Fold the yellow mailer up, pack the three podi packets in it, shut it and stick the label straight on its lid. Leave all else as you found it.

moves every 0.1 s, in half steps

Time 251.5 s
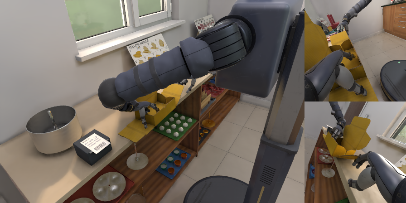C531 R541653530453583471418447480042t515519624i524575625m506575625r490540566l479539560e644599513 L490655461542590493442521422096t515512623i523394624m506394625r490460566l478462560e466573385

Ll498500501
hold
hold
Lr501500503
Ll499500501
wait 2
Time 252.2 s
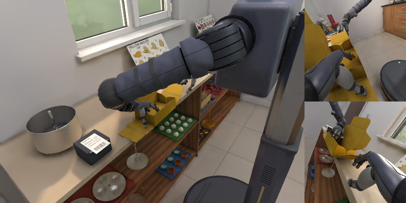C531 R541653530453583471418447480042t515519624i524575625m506575625r490540566l479539560e644599513 L490655461542590493442521422096t515512623i523394624m506394625r490460566l477462560e466573385

R478476481505490496500
R460452460507478492500e487472541
R454444450509478491500
R457450449513480493500 Lr500500504
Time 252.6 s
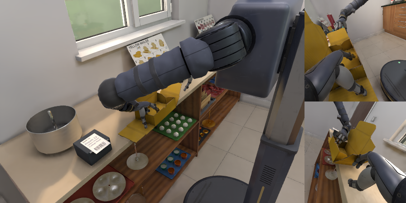C531 R535645523461587470419452468042t515519624i524575625m506575625r490540566l479539560e642595519 L490655461542590493442521422096t515512623i523394624m506394625r490460566l477462560e466573385

R457460454513474498500i500500501
R457472461509470500500
R458480464508468502500
R460486465508468502500
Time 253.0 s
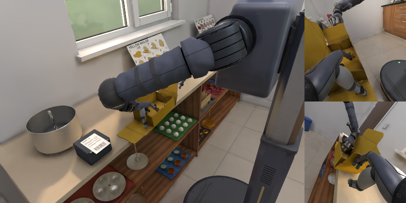C531 R527638515467589469428455448040t515518624i524575626m506572625r490540566l479539560e633595523 L490655461542590493442521421096t515512623i523394624m506394625r490460565l477462560e466573385

R470494475504478500500m501504500
Lr500499500l501500500
Rm500502500 Lr500500497l502499499
Lr500500497
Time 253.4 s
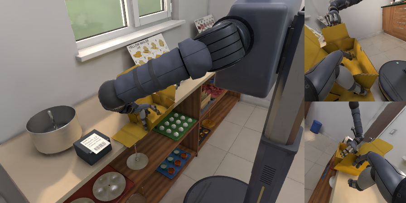C531 R523637511470590468433456440042t515518624i524575626m507576625r490540566l479539560e627596524 L490658460544589491442520421096t516512623i523394624m506393625r490460568l477462560e467574386

Rm500501500 Lt499500500
R498500499
Lt499499500l501500500
hold
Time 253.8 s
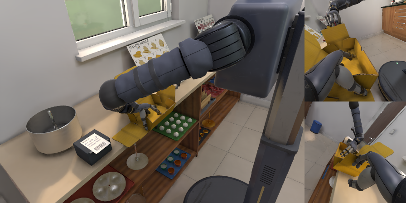C531 R523637511470590468433456440042t515518624i524575626m507576625r490540566l479539560e627596524 L491658460544589491442520421096t516513623i523394624m506393625r490460566l478461560e467574386

Lt498499500
hold
Rm500499500
Lt498498500
Lt498496500
Lt498495501
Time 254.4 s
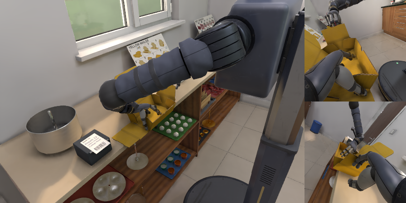C531 R523637511469590468433456440042t515518624i524575626m506575625r490540566l479539560e627596524 L491658460544589491442520421096t516512622i523394624m506393625r490460566l479461560e467574386

hold
hold
hold
hold
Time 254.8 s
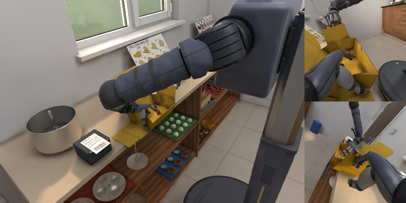C531 R523637511469590468433456440042t515518624i524575626m506575625r490540566l479539560e627596524 L491658460544589491442520421096t515511623i523394624m506393625r490460566l479461560e467574386

Rm500501500
hold
hold
hold
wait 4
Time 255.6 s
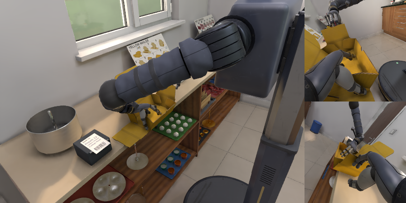C531 R523637511469590468433456440042t515518624i524575626m506575625r490540566l479539560e627596524 L491658460544589491442520421096t515510623i523394624m506393625r490460566l479461560e467574386

Rm499501501 Lt499498500
hold
hold
hold
Rm501500500
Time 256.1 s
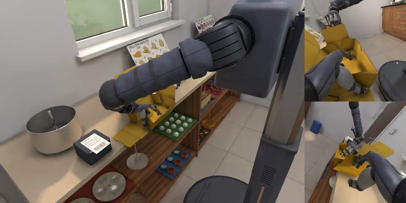C531 R523637511469590468433456440042t515518624i524575626m505576626r490540566l479539560e627596524 L491658460544589491442520421096t515509623i523394624m506393625r490460566l479461560e467574386

hold
Lt500498500
Rm500500499
hold
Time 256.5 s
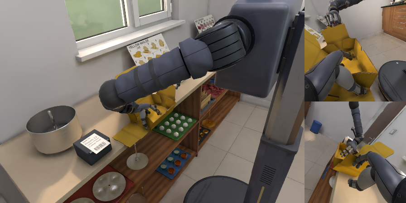C531 R523637511469590468433456440042t515518624i524575626m506575625r490540566l479539560e627596524 L491658460544589491442520421096t516509623i523394624m506393625r490460566l479461560e467574386

Rm500500499
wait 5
Rm501500501
hold
Rm500501501
hold
hold
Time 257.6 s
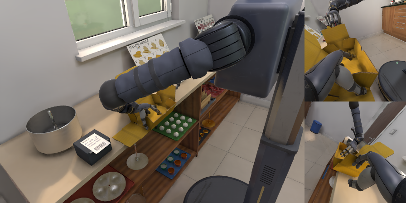C531 R523637511469590468433456440042t515518624i524575626m507575626r490540566l479539560e627596524 L491658460544589491442520421096t516509622i523394624m506393625r490460566l479461560e467574386

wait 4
Rm500501499
hold
hold
Lt499499501
hold
hold
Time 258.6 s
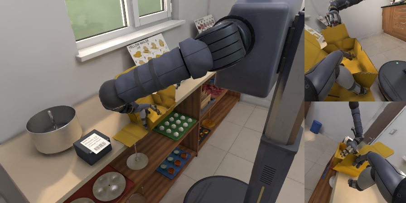C531 R523637511469590468433456440042t515518624i524575626m506576625r490540566l479539560e627596524 L491657460544589491442520421096t516509623i523394624m506393625r490460566l479461560e467574386

Lt499499500
Rm500500501
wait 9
Rm500500499
hold
hold
hold
hold
Rm500500501
hold
hold
hold
Rm500501500
hold
hold
hold
hold
hold
hold
hold
Rm500501500
hold
hold
hold
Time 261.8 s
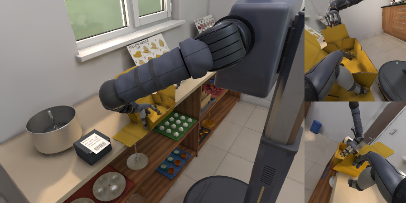C531 R523637511469590468433456440042t515518624i524575626m506575625r490540566l479539560e627596524 L491658460544589491442520421096t516509623i523394624m506393625r490460566l479461560e467574386

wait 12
Rm501500499
hold
hold
Rm500501500
hold
Rm499501501
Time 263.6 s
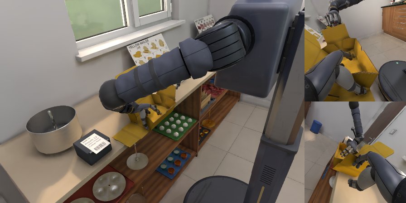C531 R523637511469590468433456440042t515518624i524575626m507575624r490540566l479539560e627596524 L491658460544589491442520421096t516509623i523394624m506393625r490460566l479461560e467574386

hold
hold
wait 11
Rm501500500
hold
